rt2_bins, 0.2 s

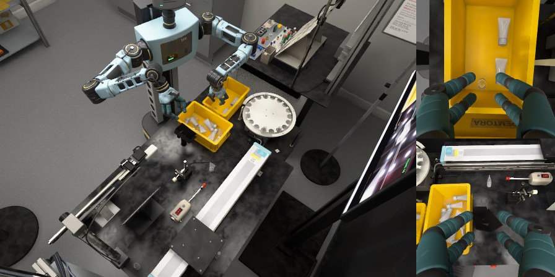R 468 -231 1065, 55 15 -82, 26 -97 0, 36, tips 19 -26 131, 19 26 131, -19 26 131, -19 -26 131. L 406 78 898, -7 25 -97, 95 32 2, 29, tips 19 22 131, 19 -23 131, -19 -22 131, -19 23 131. Base. Camera 1145 -636 2110, -39 35 -85, 60 80 5

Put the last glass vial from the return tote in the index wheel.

0 128 128 128 128 128 128 173 128 128 128 128 128 128 128 128 128 128 128 128 127 128 128 127 129 126 190 128 128 128 128 128 128 128 128 128 128 128 128 128 128 128
